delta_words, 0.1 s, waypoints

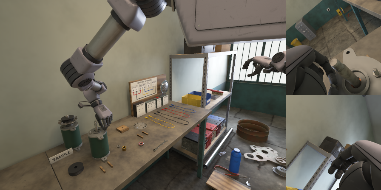R 592 128 793, -7 65 76, -6 -76 64, 36, tips 15 22 124, 23 73 126, 5 73 125, -11 40 66, -27 38 59. L -246 402 704, 0 100 0, -76 0 65, 0, tips 15 -36 108, 22 -55 110, 5 -44 67, -12 -41 60, -27 -38 54. Base. Camera 556, -2 29 96, 100 6 0

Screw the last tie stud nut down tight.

R right 0 tipaway 0 open 1t500500500i500500500r500500499l500500499 L right 1 down 1 near 3 cw 36t501495498i500505497m500499499r500499498l500499499 B500500500
